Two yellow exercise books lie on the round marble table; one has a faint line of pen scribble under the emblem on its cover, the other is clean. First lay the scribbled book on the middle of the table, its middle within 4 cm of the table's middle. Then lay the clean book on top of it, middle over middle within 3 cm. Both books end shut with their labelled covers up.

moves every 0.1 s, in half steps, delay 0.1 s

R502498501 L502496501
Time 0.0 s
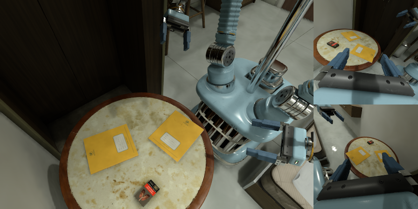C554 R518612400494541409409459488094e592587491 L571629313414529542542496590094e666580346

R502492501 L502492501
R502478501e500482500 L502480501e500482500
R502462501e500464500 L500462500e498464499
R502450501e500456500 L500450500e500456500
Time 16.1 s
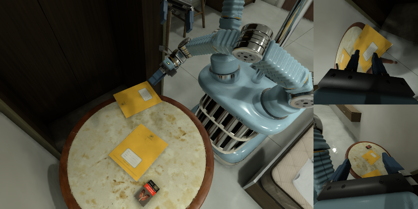C554 R518592400494541409409459488094e592567491 L495665404426548453520583552038e577592378

L507522535469516500507
L504532515469516500500
L502534505470516501503
L500526500479512501500
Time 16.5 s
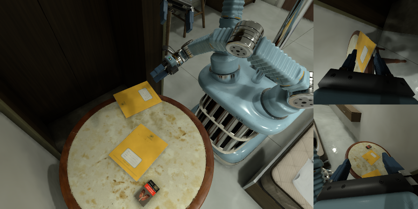C554 R518592400494541409409459488094e592567491 L496670413420537452526592528052e577598389

L500516500487508500500
L502506501493504501500
L502500501
hold
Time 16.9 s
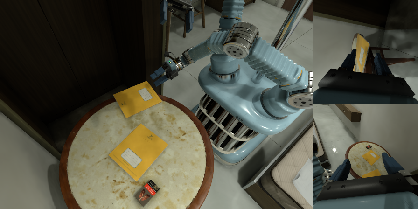C554 R518592400494541409409459488094e592567491 L496675413417531454527595515055e576601392

hold
hold
L496498496500500500497
L488502492500500500493
L480506486
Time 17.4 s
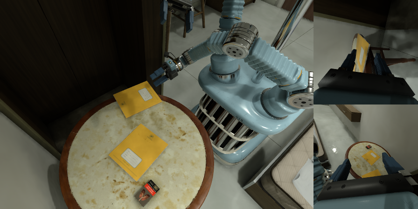C554 R518592400494541409409459488094e592567491 L495675413417531454527595515048e575601392

L471508483500500500494
L467510481
L470510480
L477508484
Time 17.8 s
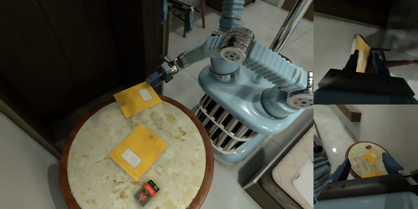C554 R518592400494541409409459488094e592567491 L489678409417531453527595515042e573604390

L483504489
hold
L498498499500500500497
L502496501500500500497
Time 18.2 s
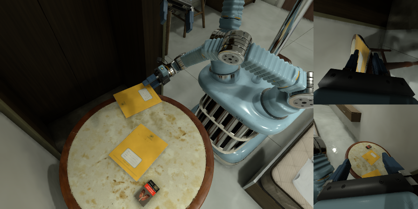C554 R518592400494541409409459488094e592567491 L486679407417531453527595515042e572606389

L503496499500500500461
hold
hold
hold
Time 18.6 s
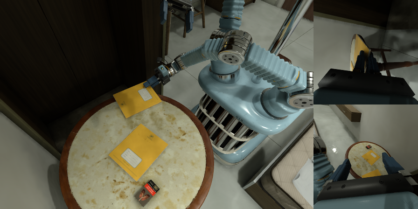C554 R518592400494541409409459488094e592567491 L486679407417531453527595515013e572606389

hold
hold
L500492500
L496476498
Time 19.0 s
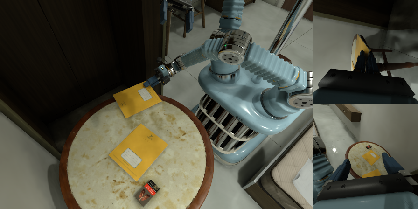C554 R518592400494541409409459488094e592567491 L486679407417529453525596514011e572606390

L492456494
L488436489
L488424476
L494420459
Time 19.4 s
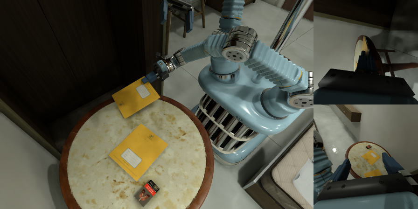C554 R518592400494541409409459488094e592567491 L484668406417529453525596514005e574601388

L498426450
L502438456
L502460470
L503480486
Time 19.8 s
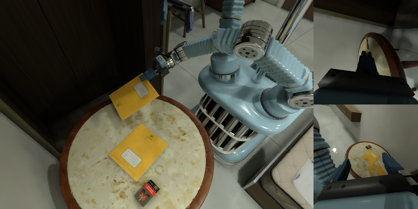C554 R518592400494541409409459488094e592567491 L483655396417531454527595515004e579591379

hold
L502498501499500502500
hold
L503496499
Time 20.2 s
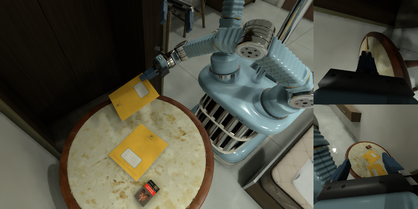C554 R518592400494541409409459488094e592567491 L483654395417531454527595515004e579590377

L503496490
L503496477499498502500
L506496454500496500500
L507496428500494500500
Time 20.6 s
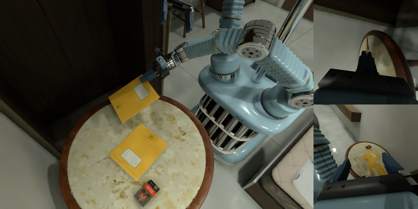C554 R518592400494541409409459488094e592567491 L483654392417531453527595515004e580589376

L509496406500492500500
L509498399499490502500
L510496395499490502500
L510496395500490500500
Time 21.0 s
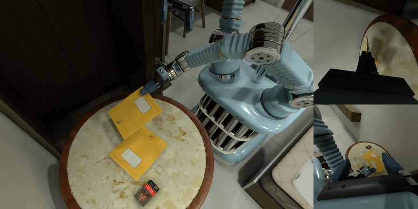C554 R518592400494541409409460488094e592567491 L485654370421531447525595517004e582585364

L510498395498490499500
L509498397498490499500
L508504412499492502500
L507514432499494502500
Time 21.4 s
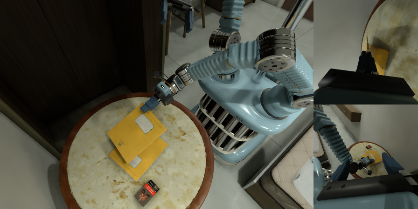C554 R518592400494541409409459488094e592567491 L487654350424531443525595519004e585584356

L506528458
L503536481500498500500
L502536496
L503528499
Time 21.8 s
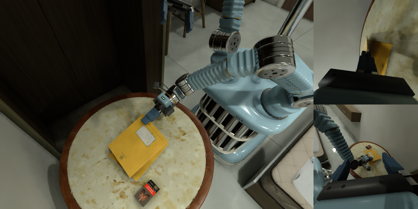C554 R518592400494541409409459488094e593567491 L487661343425531441524595519004e583587352

L503518499500500500516
hold
L500502500500500500531
hold
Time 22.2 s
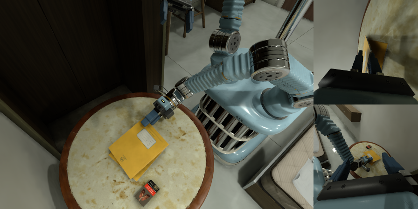C554 R518592400494541409409459488094e593567491 L487665343425531441524595519027e581589352

L501498498501500498523
L499496497504500497500
L499496497504500496521
L498496499505500494500
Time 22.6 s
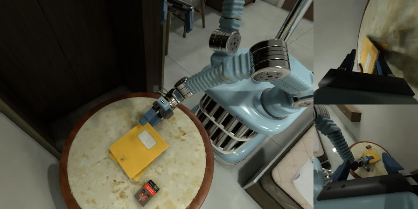C554 R518592400494541409409459488094e593567491 L487666342426534442526594521071e581589352

L498494499504500496509
L499494497502500496500
L499496497502500496500
L501496498
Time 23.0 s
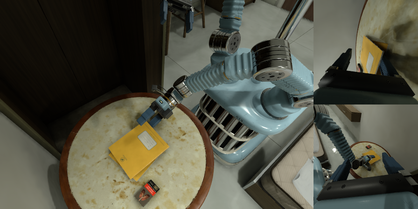C554 R518592400494541409409459488094e593567491 L486665342427537442529593523080e582589351

hold
hold
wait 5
L507498504504500497500
L513498509506502492500
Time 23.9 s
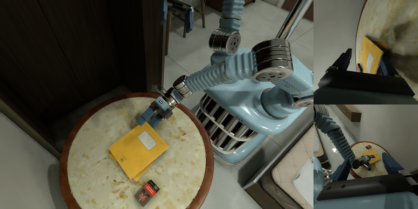C554 R518592400494541409409459488094e593567491 L486665342428538442530592524080e582588351

L521500513512500486500
L525500517514500480500
L528490521517500480500
L531478523517500480507
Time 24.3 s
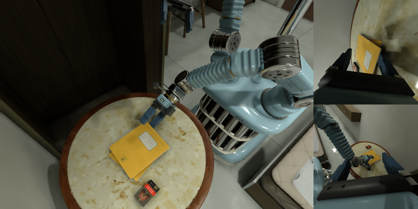C554 R518592400494541409409459488094e593567491 L491666345432551447540586531080e585585350

L529456522514500480500
L528436521513500482510
L526426520512500486500
L523426516511500488500
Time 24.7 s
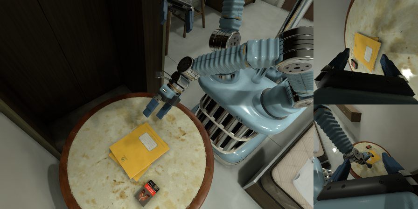C554 R518592400494541409409460488094e592567491 L497656350440565453551576540092e593578348

L518440513507500490500
L512458508505500494500
L507480504
hold
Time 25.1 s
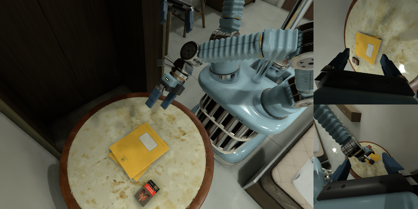C554 R518592400494541409409459488094e592567491 L500645352444571457556570544092e600573347

hold
hold
hold
hold
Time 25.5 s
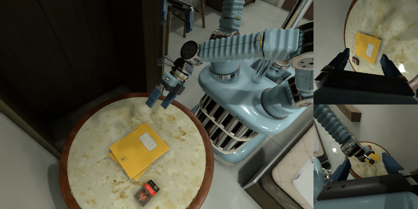C554 R518592400494541409409459488094e592567491 L500645352444571457556571544092e600573347

hold
hold
hold
hold
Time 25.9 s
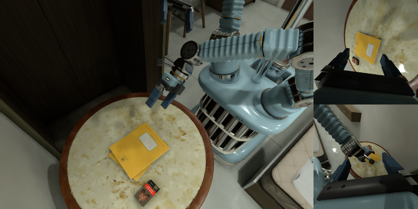C554 R518592400494541409409459488094e592567491 L500645352444571457556571544092e600573347

done
